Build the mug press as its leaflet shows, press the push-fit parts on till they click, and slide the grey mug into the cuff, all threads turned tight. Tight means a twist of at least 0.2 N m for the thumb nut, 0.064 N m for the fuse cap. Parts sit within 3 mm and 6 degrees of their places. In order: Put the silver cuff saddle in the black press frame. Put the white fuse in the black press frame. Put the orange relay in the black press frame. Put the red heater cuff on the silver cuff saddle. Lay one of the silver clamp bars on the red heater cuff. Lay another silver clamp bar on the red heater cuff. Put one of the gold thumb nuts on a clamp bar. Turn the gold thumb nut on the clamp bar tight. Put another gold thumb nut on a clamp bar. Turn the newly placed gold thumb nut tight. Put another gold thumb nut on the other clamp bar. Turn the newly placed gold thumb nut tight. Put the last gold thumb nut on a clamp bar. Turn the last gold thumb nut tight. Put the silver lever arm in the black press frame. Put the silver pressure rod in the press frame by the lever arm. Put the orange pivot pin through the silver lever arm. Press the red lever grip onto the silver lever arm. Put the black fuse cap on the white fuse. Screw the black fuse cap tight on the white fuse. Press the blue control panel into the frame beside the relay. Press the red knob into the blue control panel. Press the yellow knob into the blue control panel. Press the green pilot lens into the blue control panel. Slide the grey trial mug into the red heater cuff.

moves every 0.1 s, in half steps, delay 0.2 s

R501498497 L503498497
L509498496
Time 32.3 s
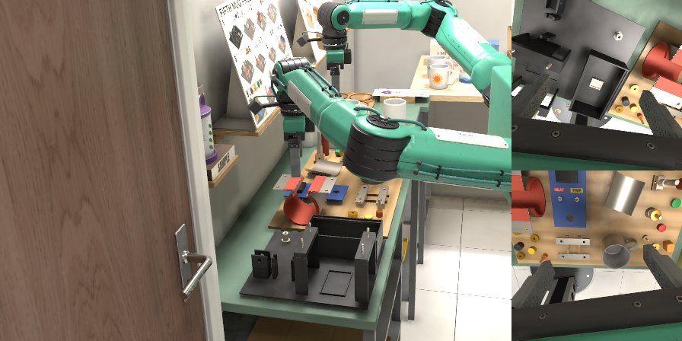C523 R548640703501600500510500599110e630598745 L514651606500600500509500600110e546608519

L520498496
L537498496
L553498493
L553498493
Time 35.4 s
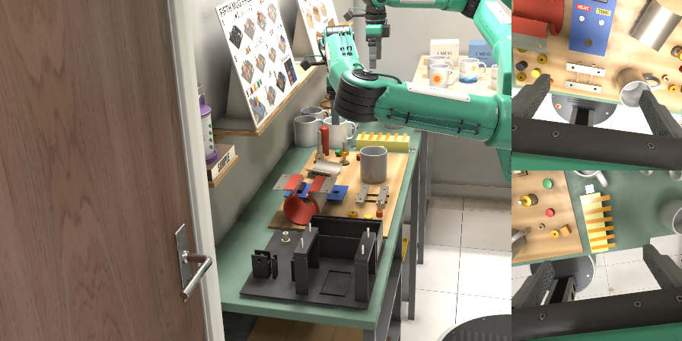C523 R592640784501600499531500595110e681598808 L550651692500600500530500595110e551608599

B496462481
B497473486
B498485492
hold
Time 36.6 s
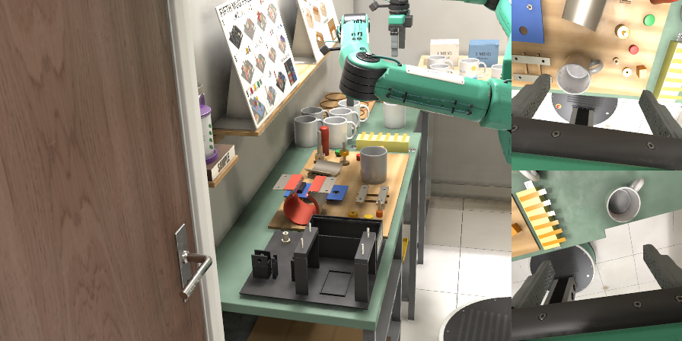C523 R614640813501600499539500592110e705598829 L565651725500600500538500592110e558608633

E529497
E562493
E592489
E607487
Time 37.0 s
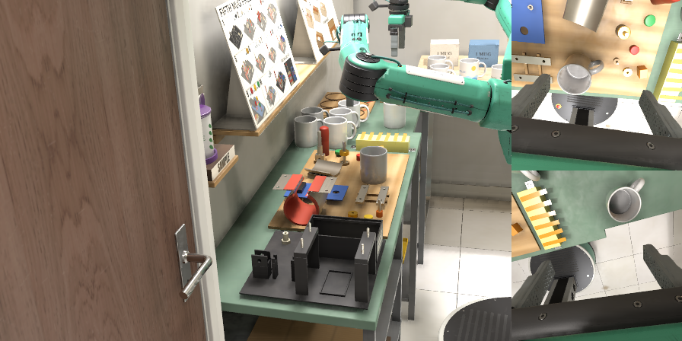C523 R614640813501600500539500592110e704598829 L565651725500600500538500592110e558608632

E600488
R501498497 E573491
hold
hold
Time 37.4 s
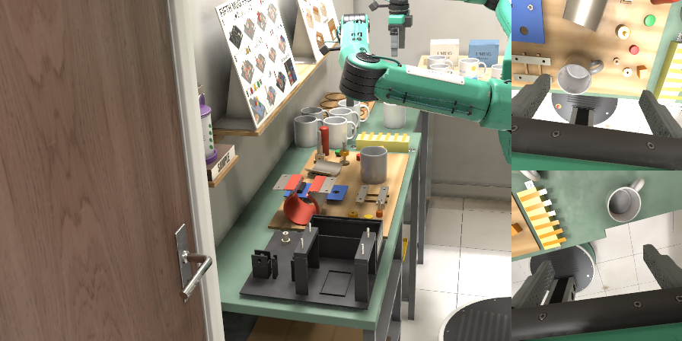C523 R614640813501600500539500592110e704598829 L565651725500600500538500592110e558608632

L502498498
hold
hold
hold
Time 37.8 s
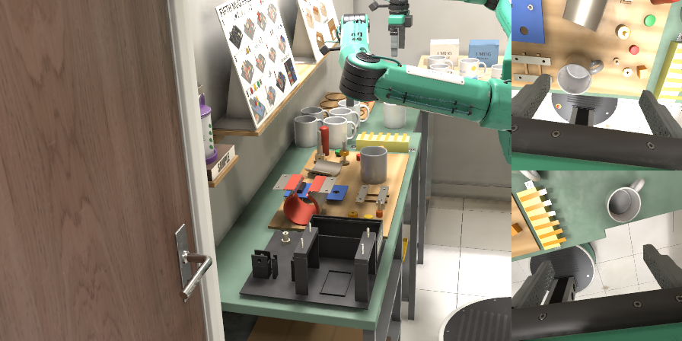C523 R614640813501600500539500592110e704598829 L565651725500600500538500592110e558608632

L502500498500498500493
L498508498500492500500
L492520497500484498500
L481538496500468496500
L473554497500454496500
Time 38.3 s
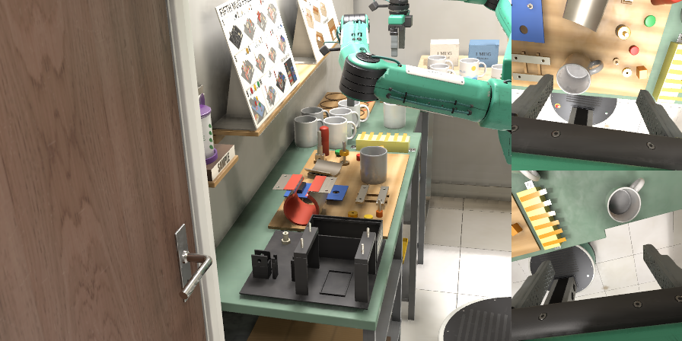C523 R614640813501600500539500592110e704598829 L565651725500600500536500593103e558608633

L468566498499446494500
L468570498499442494500
L468570498501442494500e494536497
L468570498501442496500e495530495
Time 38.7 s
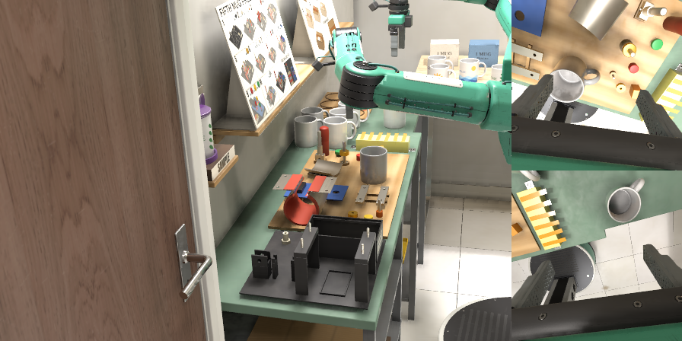C523 R614640813501600500539500592110e704598829 L559662725503600500507500600103e557614632

L466568500501442496500
L468570500503442496500
L466570500503442496500
L466568498503442496500
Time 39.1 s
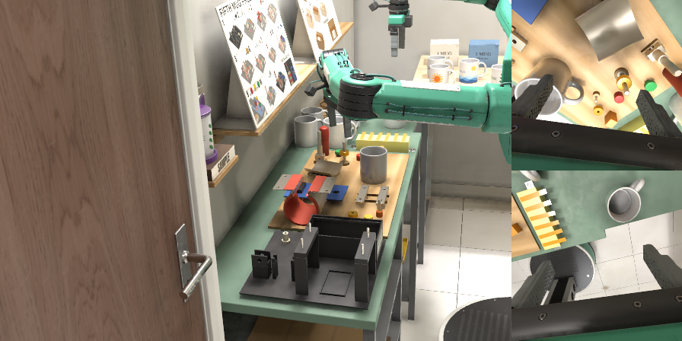C523 R614640813501600500539500592110e704598829 L552677725507600502466500594103e555621631

L466566500504444498500
L468562500506448497500
L476546499504460498500e500524498
L486528498502474500500
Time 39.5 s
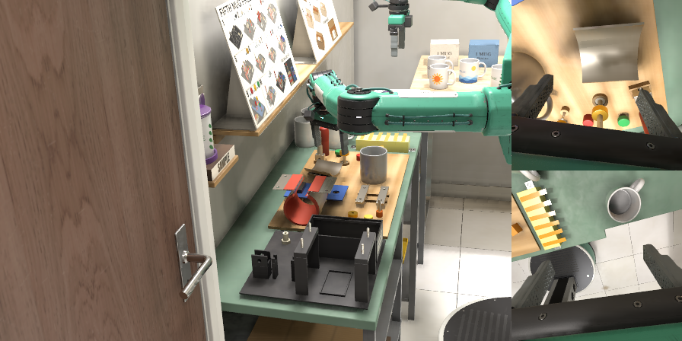C523 R614640813501600500539500592110e704598829 L545691726508599508430500572103e555630630

L494510499502488502500
L500504498
hold
L502498498500500500500
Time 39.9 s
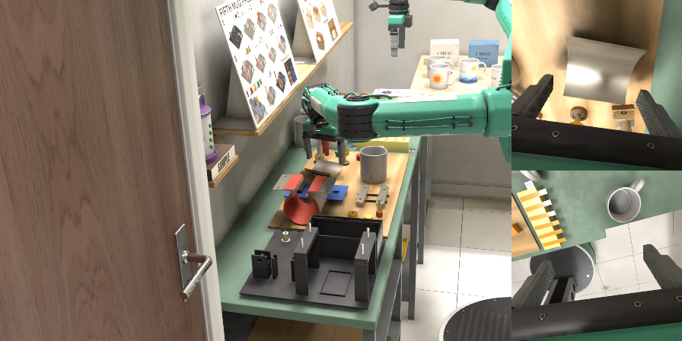C523 R614640813501600500539500592110e705598829 L541699726507599511417500556103e555633629

hold
L502502498
L500508498
L500518500
L500526500
L502532498
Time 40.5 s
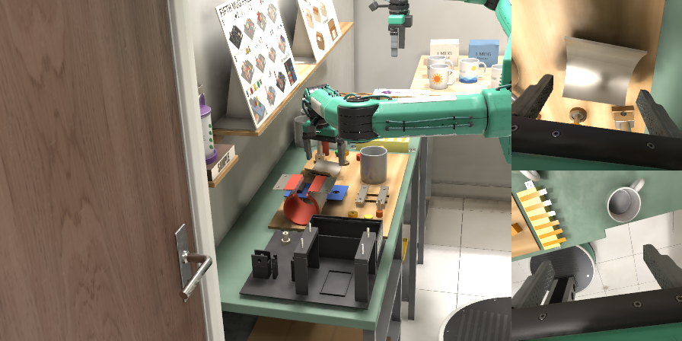C523 R614640813501600500539500592110e705598829 L541700726507599512417500555103e555634629

L502530498
L502522498
L502514498
hold
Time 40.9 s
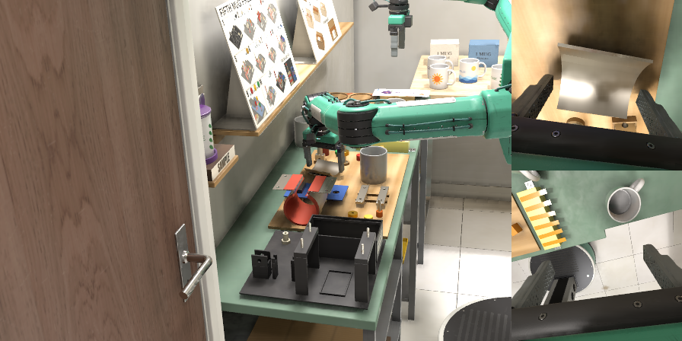C523 R614640813501600500539500592110e705598829 L540706726507599512417500555103e555637629

hold
L502498498500500500460
L502498498500500500460
L502498498500500500460
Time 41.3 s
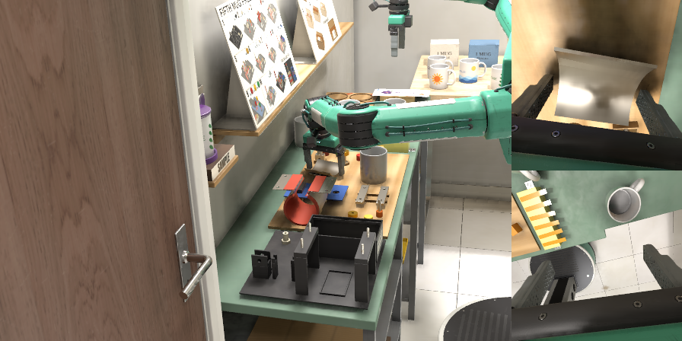C523 R614640813501600500539500592110e705598829 L541708726507599512417500555103e555638630

L502498498500500500490
L500498498500500500490
L500498498500500500490
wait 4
L502488498
L502476498
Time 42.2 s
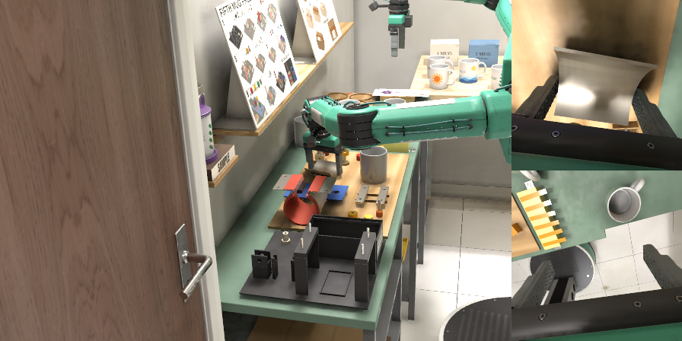C523 R614640813501600500539500592110e705598829 L540708727507599512417500555090e555638630

L502458498e500476498
L501448496e500472496
L500450498e500476498
L502466498e500486500
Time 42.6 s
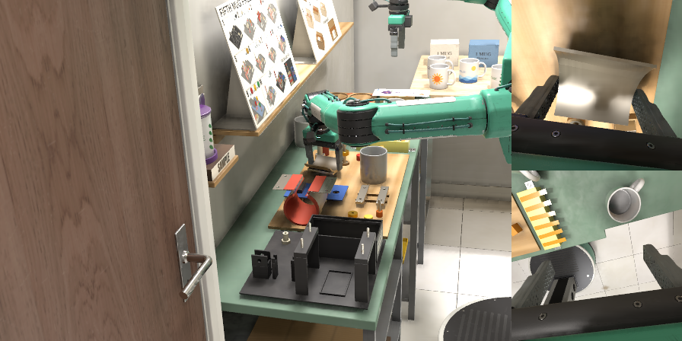C523 R614640813501600500539500592110e705598829 L541702726507599512417500555090e555636629

L502482498
hold
hold
hold
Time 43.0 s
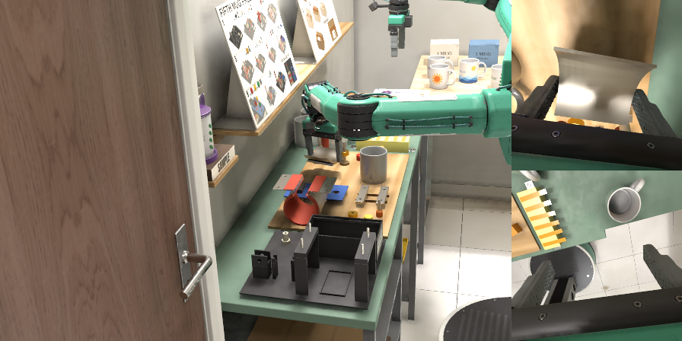C523 R614640813501600499539500592110e704598829 L541696726507599511417500555090e555632629

L502492484500502500500
L506486463500506500500
L507474429502512500500
L512464402502516500500
L514458383500520500500e505480397
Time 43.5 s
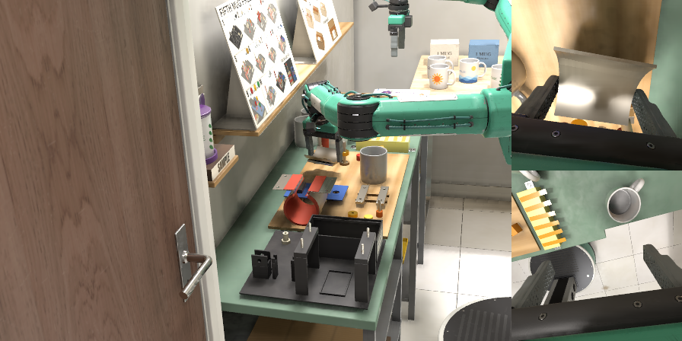C523 R614640813501600499539500592110e704598829 L541696723508599511418500557090e554631626

L516458381498520498500e513478392
L515458379500520498500e519482393
L515456377500522498500e527484390
L513456377500522500500e533484393
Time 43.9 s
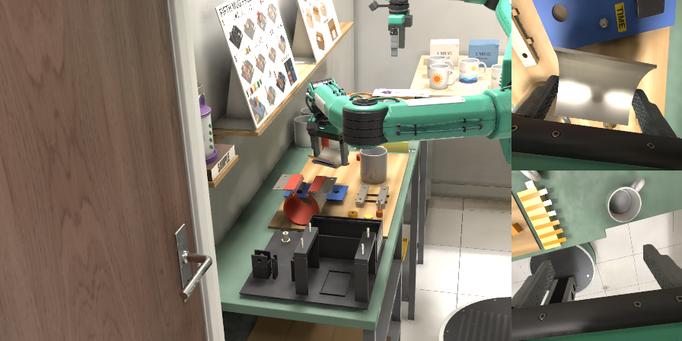C523 R614640812501600500539500592110e705598829 L543688702509599511426499567090e555628604

L515456377498522500500
L513458377498524498500
L513464377498528498500
L507472376500534498500
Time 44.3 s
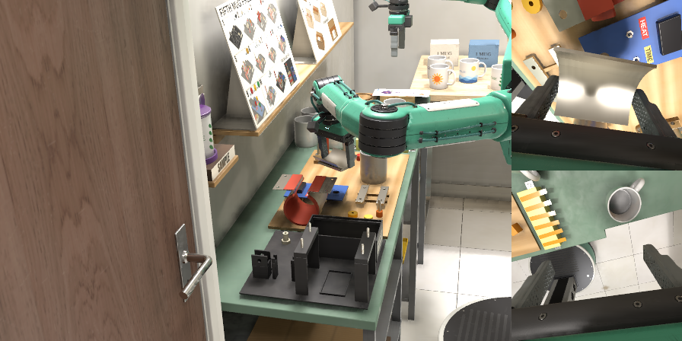C523 R614640813501600500539500592110e705598829 L546680677510599510437499578090e562625581

L505482374500544500500e558502412
L501490375500552500500e559506420
L499496375498556498500e559506426
L495498374498552498500
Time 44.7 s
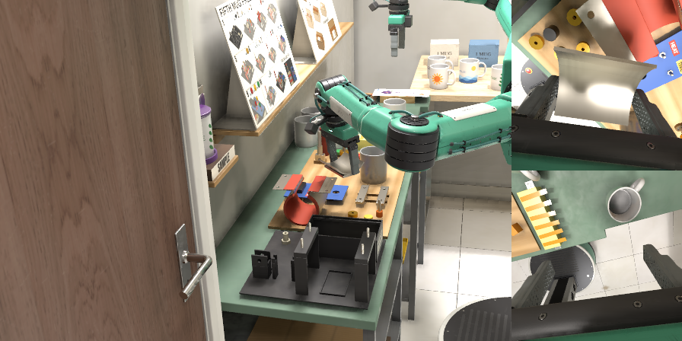C523 R614640813501600500539500592110e704598829 L547674652512599507458499591090e573625561

L491500374498544500500
L484504373500536500500
L480506373500528500500
L478508372498524500500
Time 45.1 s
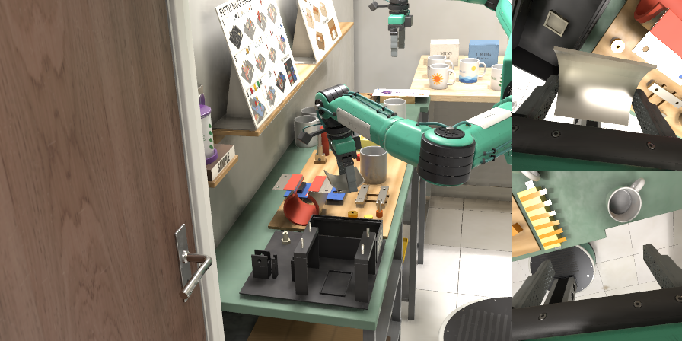C523 R614640812501600500539500592110e704598829 L546675626514599502493499600090e587627546

L476508372498522500500
L476508372498522500500
L477508374498520500500
L479508378500520500500
